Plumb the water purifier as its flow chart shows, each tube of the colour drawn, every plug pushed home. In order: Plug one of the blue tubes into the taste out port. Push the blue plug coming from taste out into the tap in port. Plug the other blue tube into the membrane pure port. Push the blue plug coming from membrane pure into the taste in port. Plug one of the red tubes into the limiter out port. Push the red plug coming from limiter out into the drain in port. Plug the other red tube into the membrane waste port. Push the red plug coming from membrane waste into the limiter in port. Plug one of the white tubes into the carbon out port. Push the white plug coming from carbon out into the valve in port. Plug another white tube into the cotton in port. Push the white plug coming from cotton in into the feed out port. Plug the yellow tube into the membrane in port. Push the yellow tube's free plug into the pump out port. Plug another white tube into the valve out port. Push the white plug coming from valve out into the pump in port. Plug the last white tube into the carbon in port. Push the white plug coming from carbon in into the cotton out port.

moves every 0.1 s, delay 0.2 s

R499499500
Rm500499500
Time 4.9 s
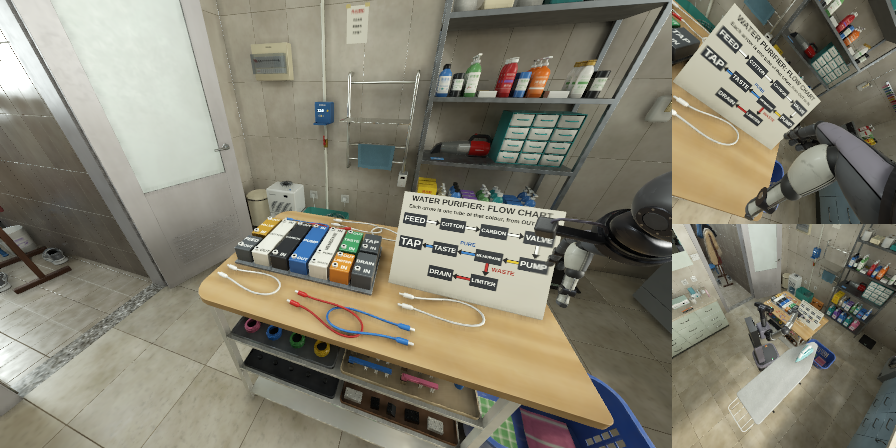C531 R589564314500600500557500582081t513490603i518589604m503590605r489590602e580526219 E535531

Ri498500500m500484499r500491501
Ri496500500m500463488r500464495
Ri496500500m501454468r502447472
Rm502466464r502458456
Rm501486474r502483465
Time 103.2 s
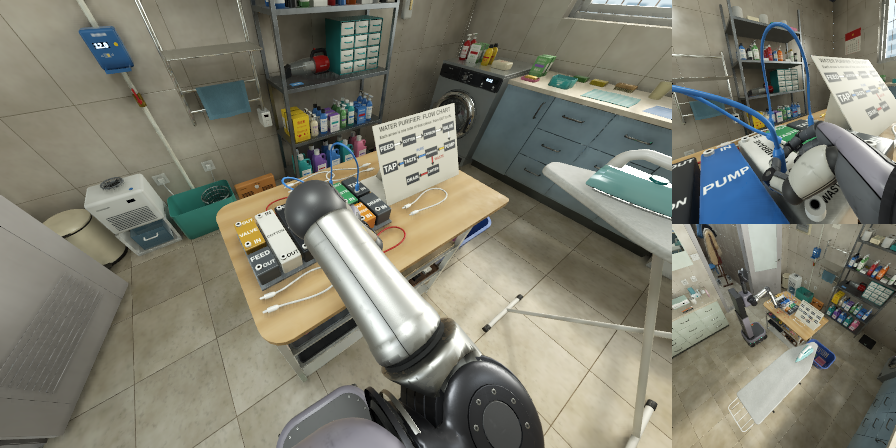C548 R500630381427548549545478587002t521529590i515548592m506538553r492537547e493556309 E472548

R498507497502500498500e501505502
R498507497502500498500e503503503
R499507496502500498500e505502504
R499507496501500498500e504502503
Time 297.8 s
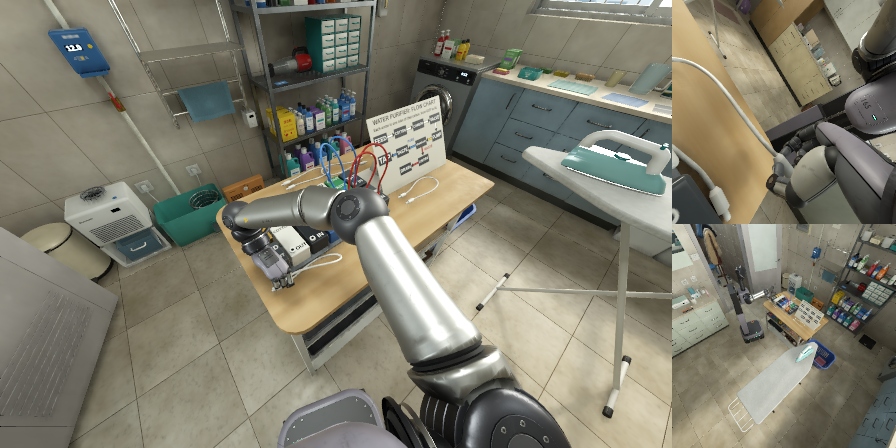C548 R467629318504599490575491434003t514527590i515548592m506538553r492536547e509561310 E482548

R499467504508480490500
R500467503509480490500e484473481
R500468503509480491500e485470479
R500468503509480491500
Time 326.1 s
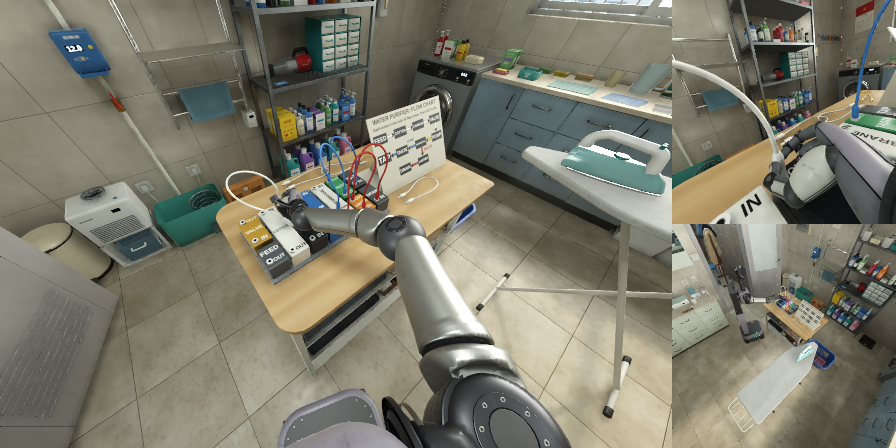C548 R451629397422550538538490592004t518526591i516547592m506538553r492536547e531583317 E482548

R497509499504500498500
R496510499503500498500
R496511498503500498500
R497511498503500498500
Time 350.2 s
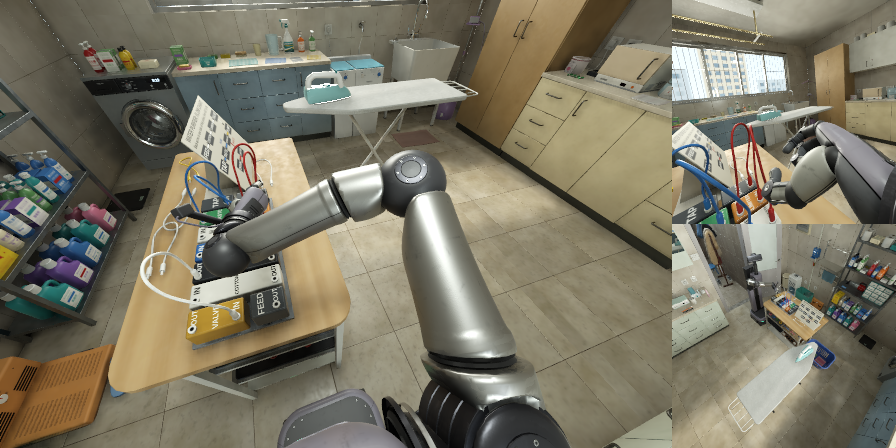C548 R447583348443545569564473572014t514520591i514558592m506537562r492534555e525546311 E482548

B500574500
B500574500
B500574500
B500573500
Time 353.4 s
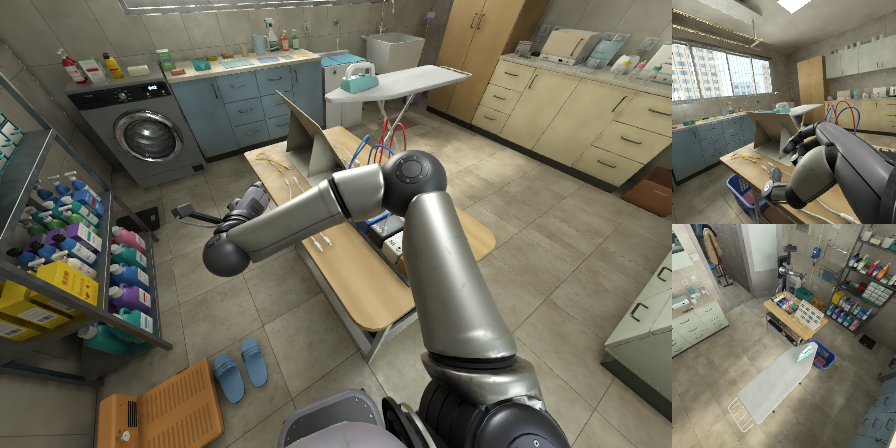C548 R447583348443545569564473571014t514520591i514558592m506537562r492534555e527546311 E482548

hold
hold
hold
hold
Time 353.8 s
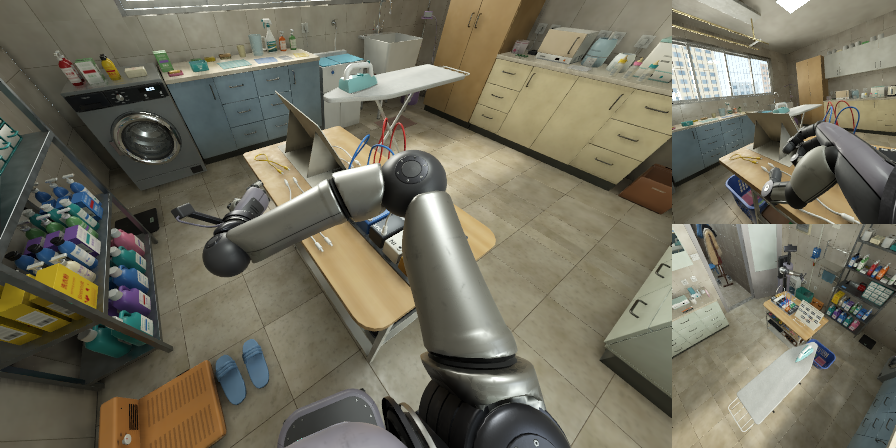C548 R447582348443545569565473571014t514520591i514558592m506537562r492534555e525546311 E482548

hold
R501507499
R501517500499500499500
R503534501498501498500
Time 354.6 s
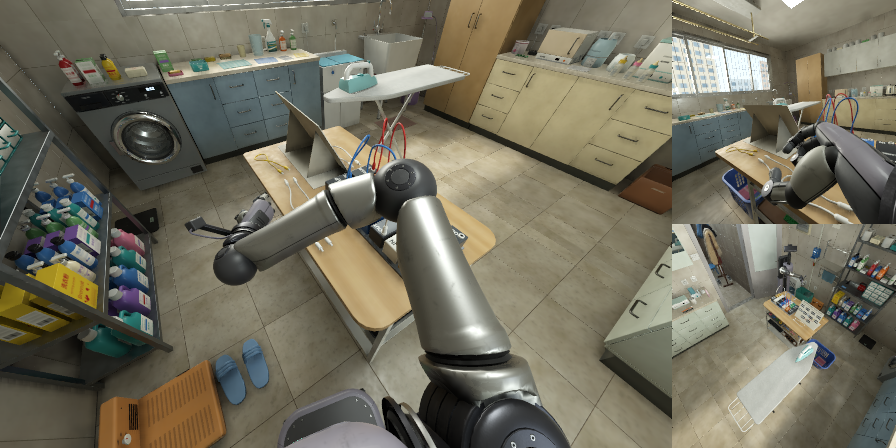C548 R448595349445549568565474572014t514520591i514558592m506537562r492534555e524550312 E482548

R507563502495502496500
R510555503493503494500
R512544504491504493500e499523503
R516529506487505490500
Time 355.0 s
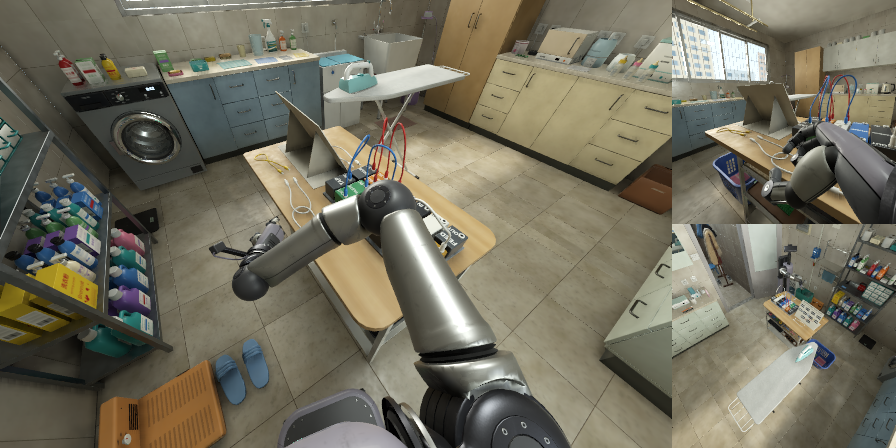C548 R451617349449555566565474571014t514520591i514558592m506537562r492534555e520560314 E482548

R519518508485506489500
R521509508483506487500
R521506509482506487500
R521505509482507487500
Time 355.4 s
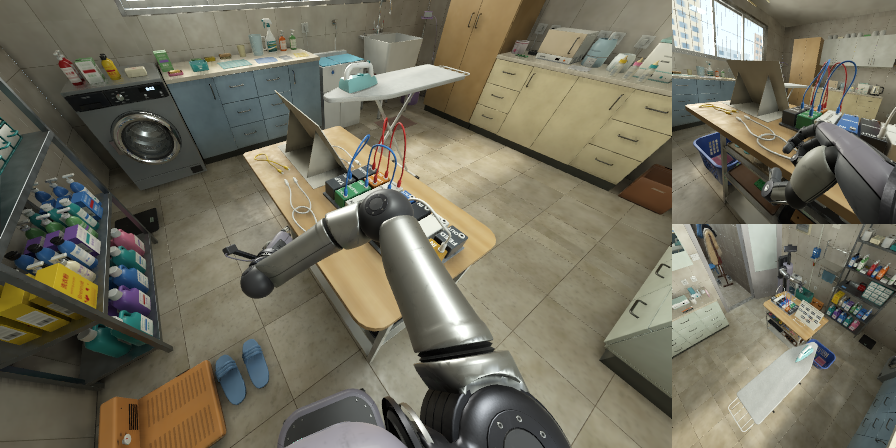C548 R456627352460569560567478571014t514520591i514558592m506537562r492534555e521566315 E482548

R521506509482507487500
R521506509482507487500
R521506509481507488500
R521506510481507488500
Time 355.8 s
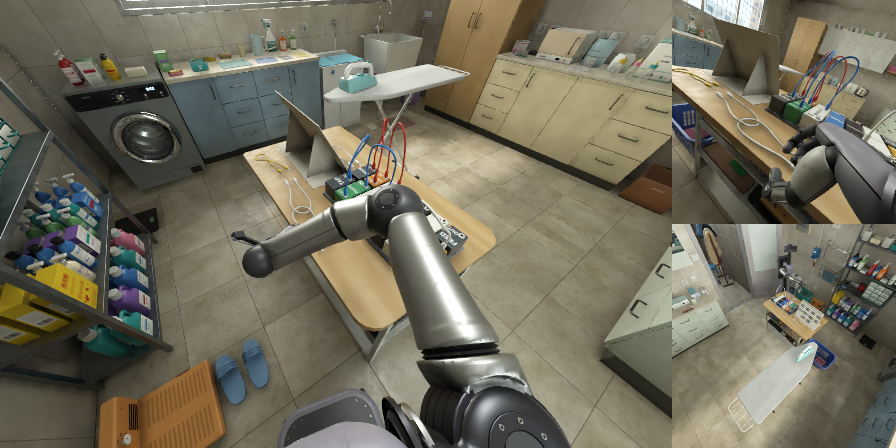C548 R464630354476586546569482570014t514520591i514558592m506537562r492534555e525564316 E482548

R521506509481507488500
R520506509481506488500
R520506509481506488500
R521507510481507489500
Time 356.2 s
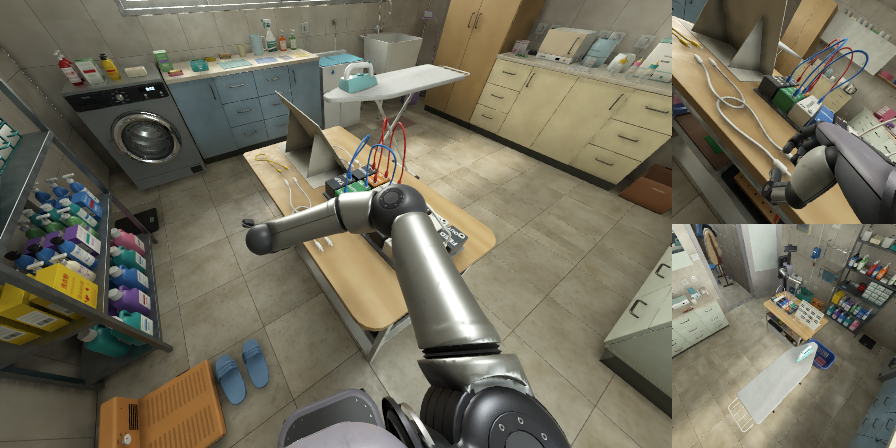C548 R472633357492596526573487568014t514520591i514558592m506537562r492534555e526564316 E482548

R521507510482507489500
R522508510482507489500
R524509511482506489500
R528512511483506491500
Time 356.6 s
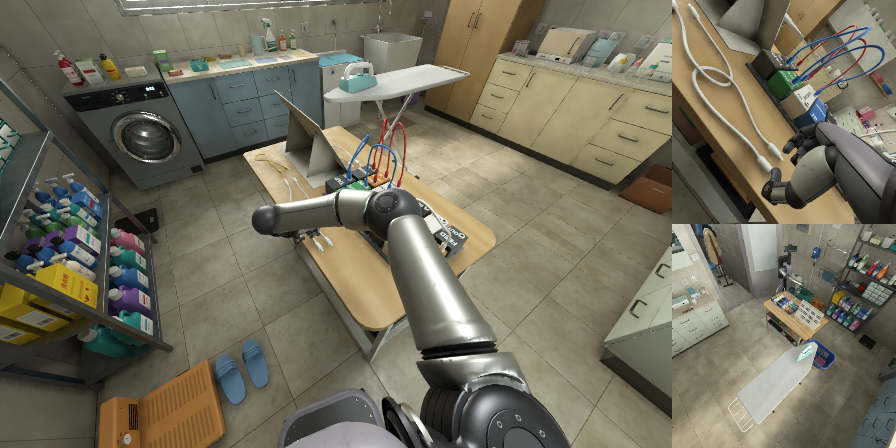C548 R480636360507600504576492564014t514520591i514558592m506537562r492534555e524566316 E482548

R532515512486505492500
R530515511490503495500
R525512509494502496500
R515507505497501498500
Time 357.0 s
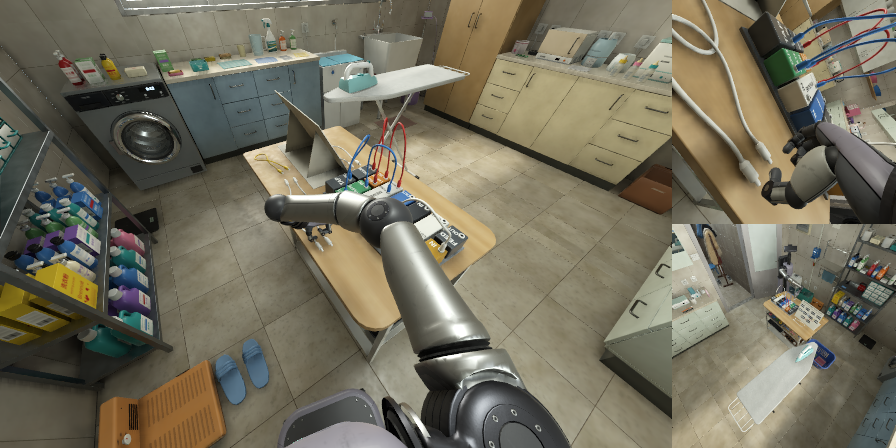C548 R490640364517597484580496560014t514520591i514558592m506537562r492534555e522571316 E482548

hold
hold
hold
R498505502
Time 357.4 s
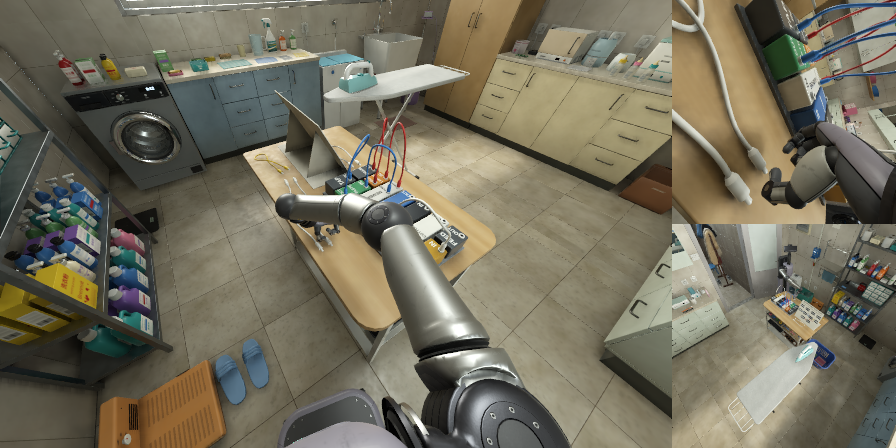C548 R495643366519596480581497559014t514520591i514558592m506537562r492534555e523573316 E482548

R496512504
R495519506
R495521505
R497517504
R498512502500500500500
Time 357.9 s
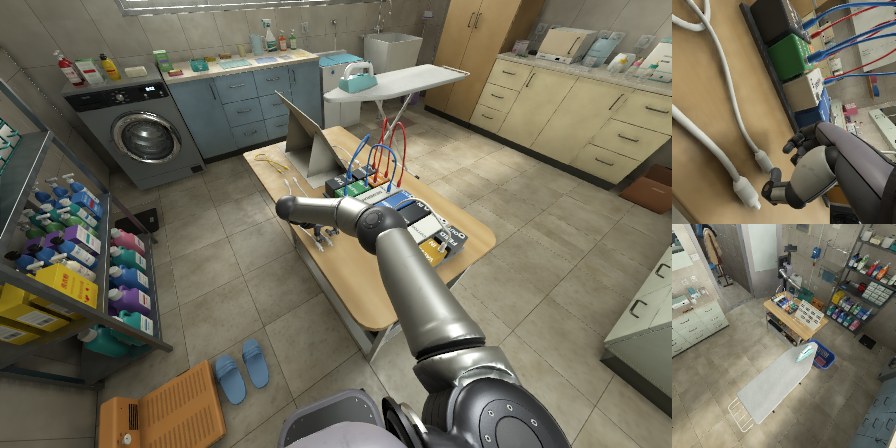C548 R494646367519596480581496559014t514520591i514558592m506537562r492534555e520576315 E482548

R499506500
Rt501500500
Rt502505500i501495500
hold
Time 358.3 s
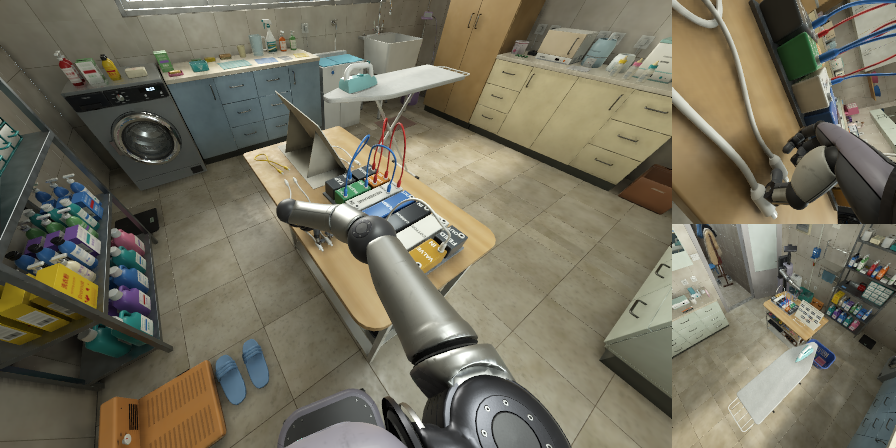C548 R494650369519596479581497559014t513521590i514558592m506537562r492534555e517581314 E482548

Ri500495500
Rt502502500i500495500
Rt502501500i501495500
Rt502501501i501495500
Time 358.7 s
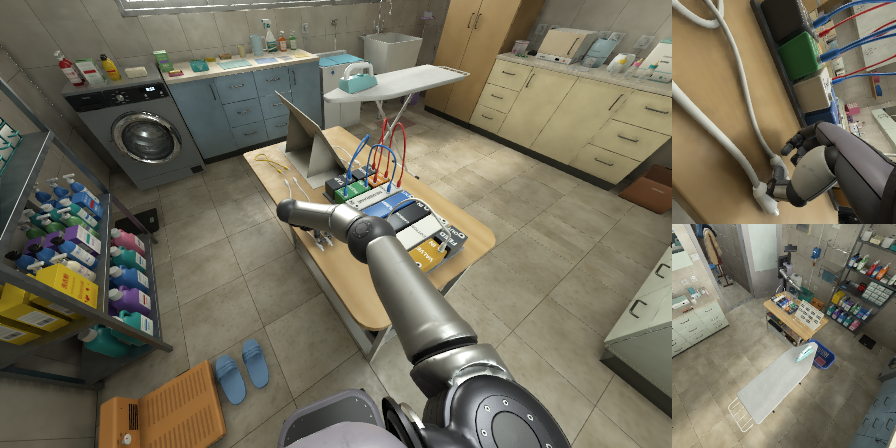C548 R493651369518596479581497559007t513525590i515553592m506537562r492534555e517581314 E482548

Ri501495500
Rt502499500i500498499
Rt502503498i500496497m500500498r500500498
Rt502505497i501495496m500500497
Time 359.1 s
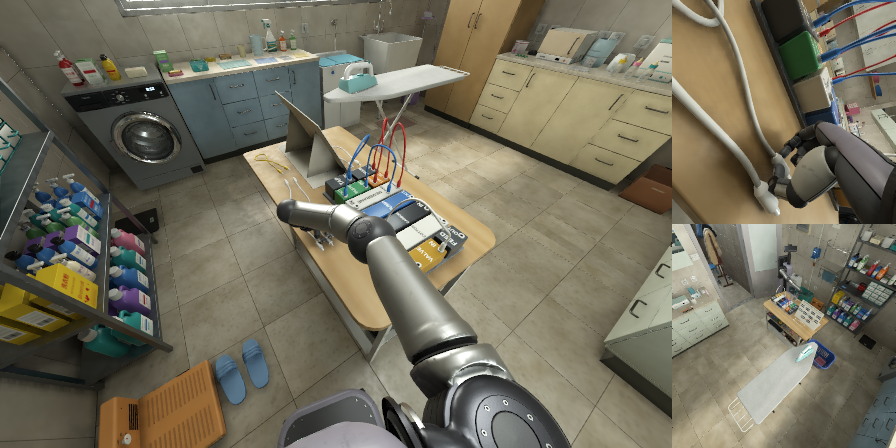C548 R494651369518596479581497559004t513527591i516549592m506537562r492534555e517581314 E482548

Rr500500497
Rt502507498i501493497m500500497
Rr500500498
Rm500500497r500500498
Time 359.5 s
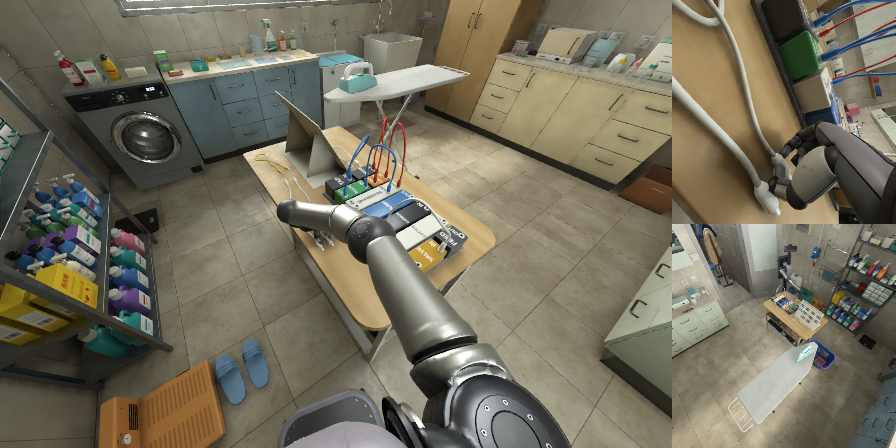C548 R494651369519596479581497559004t513527590i516549592m506537560r492534553e517581314 E482548

hold
Rm500500497r500500498
R499500500500500500500
Rt503506497m500500498r500501498
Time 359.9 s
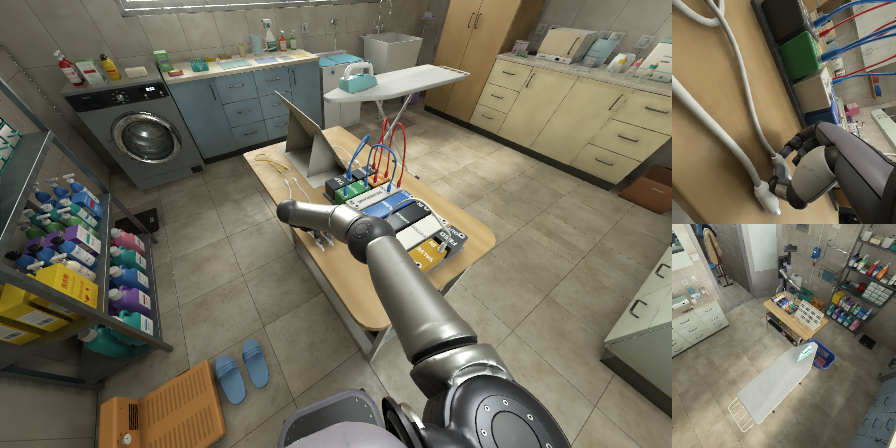C548 R494651369519596479581497559004t513527590i515549592m506537556r492534550e517581314 E482548

hold
R500500499
hold
R500499499t501507497m500501499r500501499
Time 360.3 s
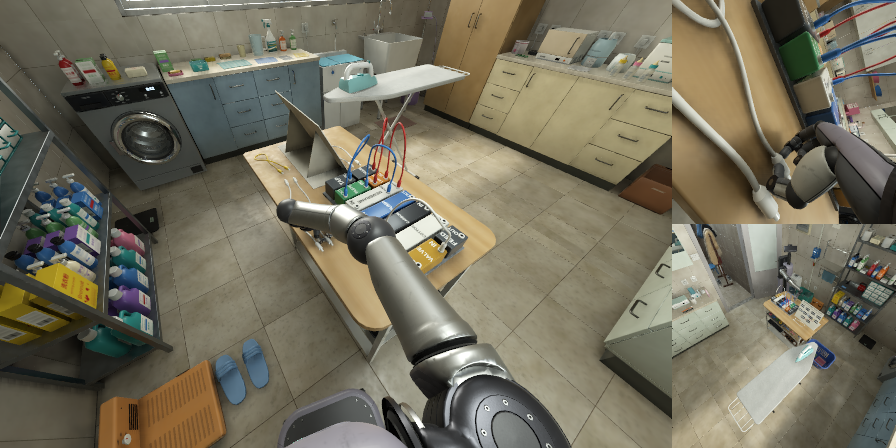C548 R494651369519596479581497559004t514527590i515549592m506537554r492535548e517581314 E482548

hold
hold
hold
Rt501506498i501494497
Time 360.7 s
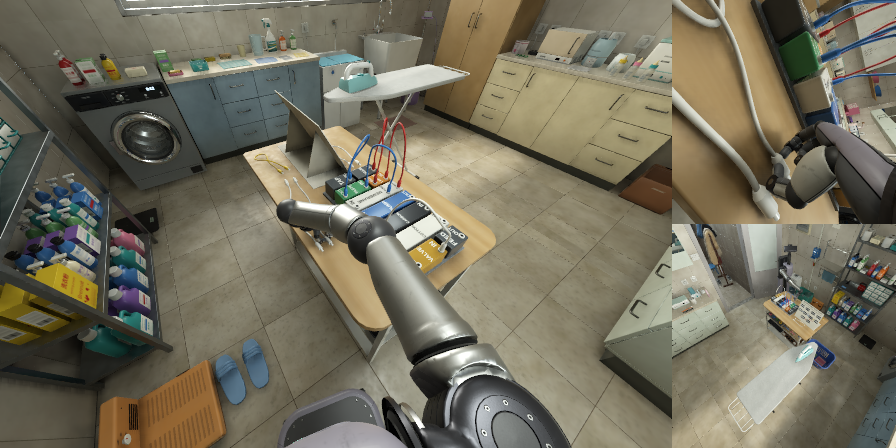C548 R494651369519596479581497559004t514527590i515549592m506538553r492536547e517581314 E482548

Rt500502499i500498499
Rt500499500i500501500
Rt500498500i500502500
Rt500496500i500504500
Rt500495501i500505500
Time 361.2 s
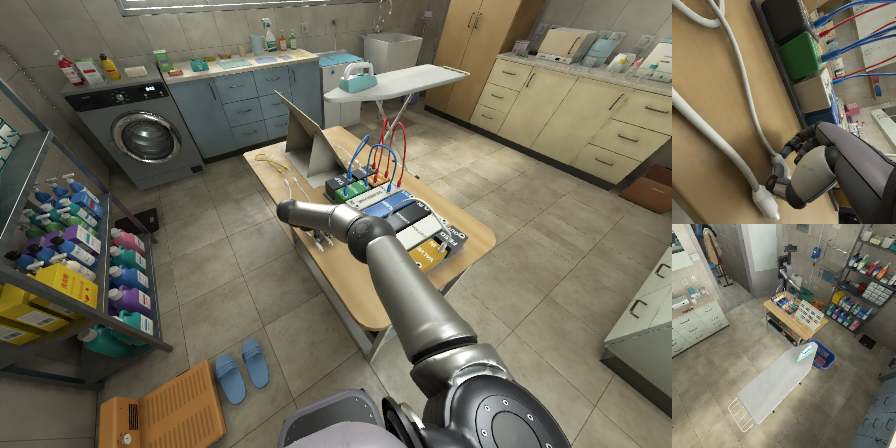C548 R494651369519596479581497559005t514526590i515549592m506538553r492536547e517581314 E482548

Rt499489501i498512499m500499504r500499503
Rt499489500i498511499m500500505r500498505
Rt500494500m500500505r500498505
Rm500500505r500499505
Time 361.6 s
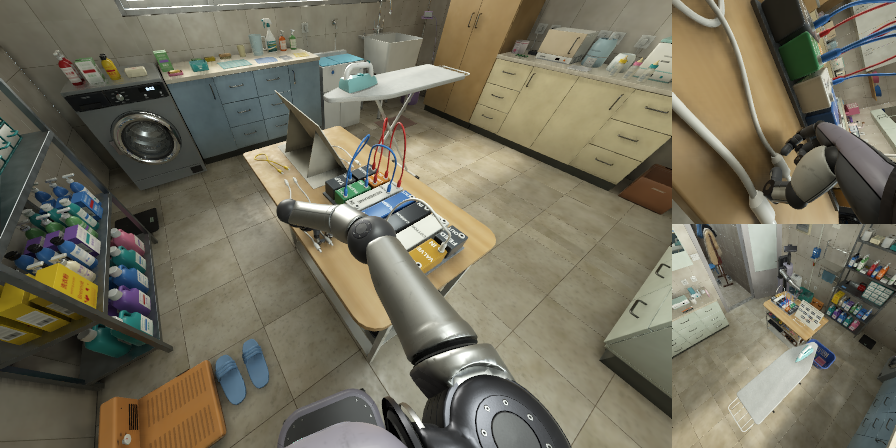C548 R494651369519596479581497559015t514520591i515556592m506538554r492535548e517581314 E482548

Ri500501500
Rm500499503
Rt500503499i500497500r500500501
Rt500505499i500495500
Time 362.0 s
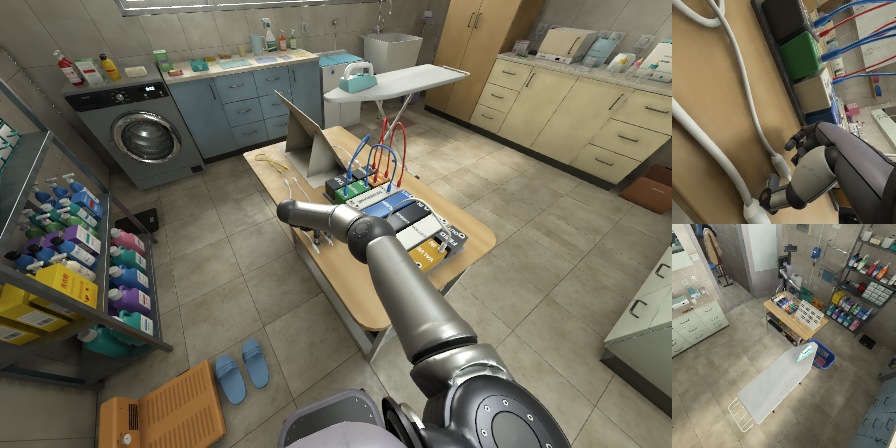C548 R494651369519596479581497559024t514514591i513563591m506537560r492533554e517581314 E482548

Rt500505500
Ri500495500
Rt501503500i501495500
Ri501495500
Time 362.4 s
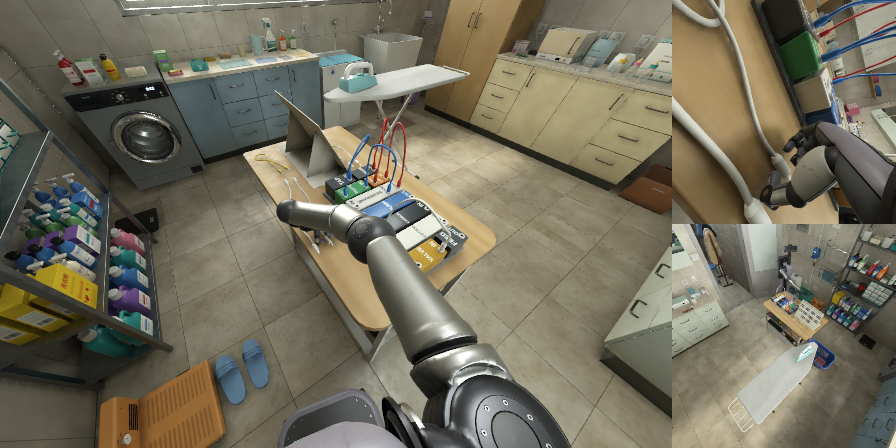C548 R494651369519596479581497559017t514518590i514559591m506536562r492533555e517581314 E482548

Rt501503500i501495500
Rt500503500i500495500
Rt500504500i500495500
Rt500504500i500495500
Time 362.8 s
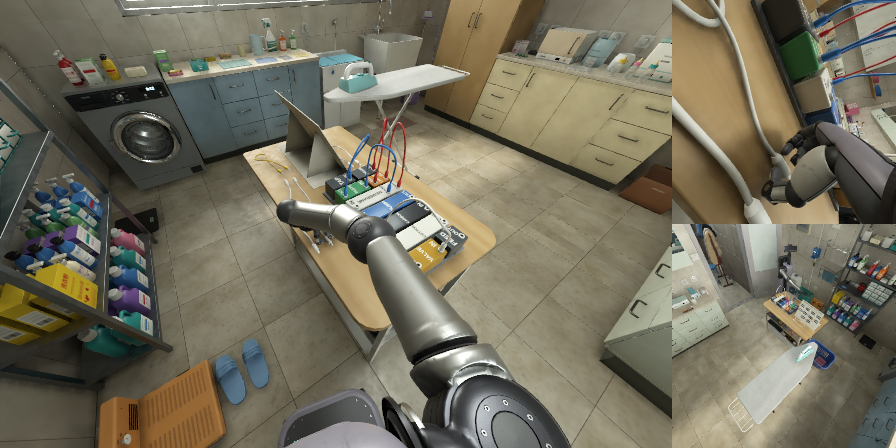C548 R494651369519596479581497559011t515521590i515553591m506536562r492533555e517581314 E482548

Rt500504500i501495500
Rt500504500i501495500
Rt500500499i500499499
Rt500503498i500496497m500500499r500501499
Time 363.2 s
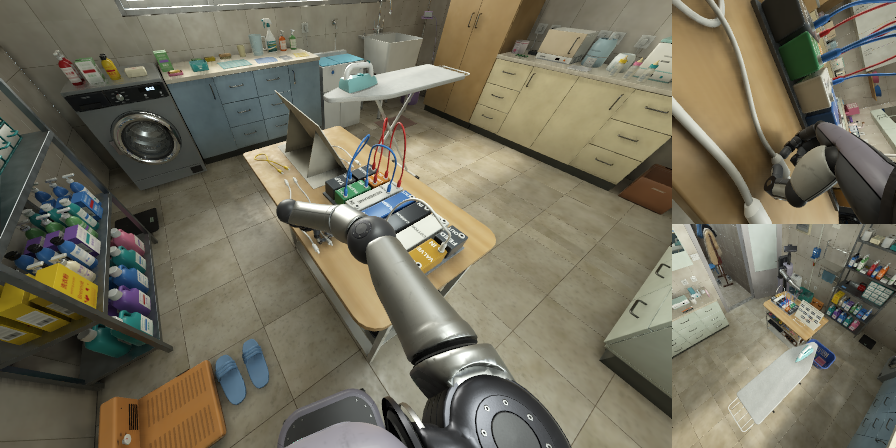C548 R494651369519596479581497559004t515525591i515548592m506536562r492533555e517581314 E482548

Rt501506497i501494496m500500497r500500497
Ri501495497
Rt501508497i502493497m500500497r500500498
Ri501493497m500500497r500500498
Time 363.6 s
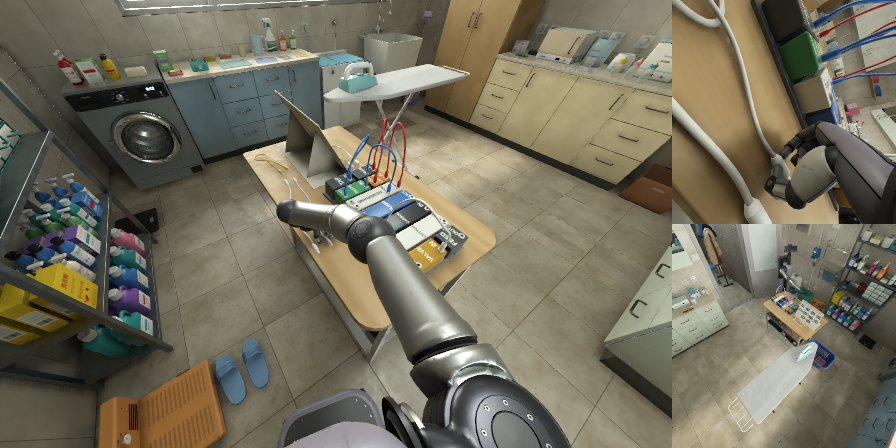C548 R494651369519596479581497559004t515525591i515547592m506537561r492534554e517581314 E482548

Rr500500498
Ri501493496m500500497r500500498
hold
Rt501509496i502491495m500500498r500501498
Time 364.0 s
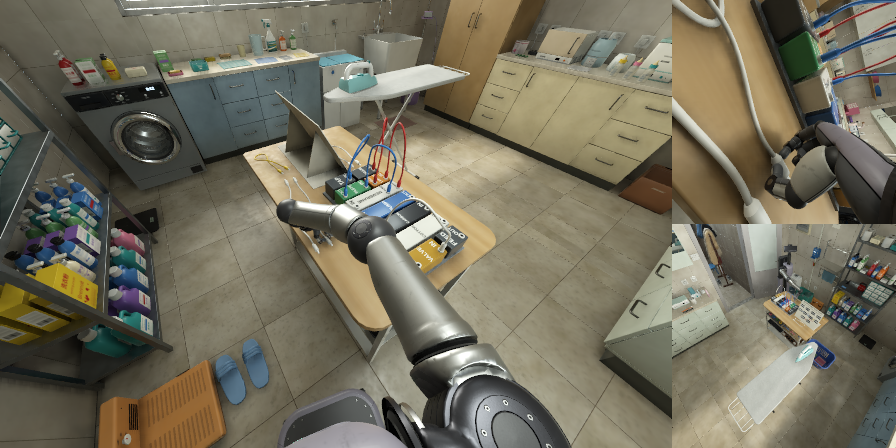C548 R494651369519596479581497559004t515526591i515547592m506537557r492534551e517581314 E482548

R499497499t501514493i502487492m500501499
R499494498t502518490i502483488m500501499
R500484498502499500500m500501499r500501499
R501473498505498501500t503519489i504482487r500501499
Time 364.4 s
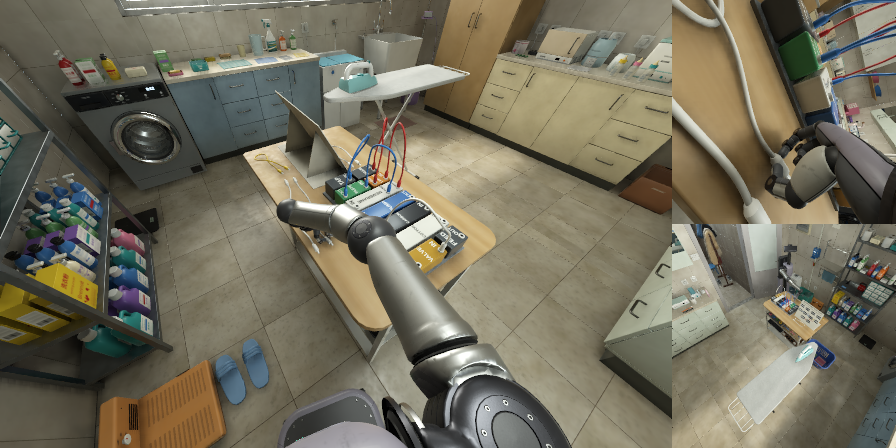C548 R494651369519596479581497559004t515526591i517547592m506537554r492535549e517580314 E482548

R502463498510496503500m500500499r500501499
R504457498514494506500r500501499
R505454498518493508500
R505453498520492509500
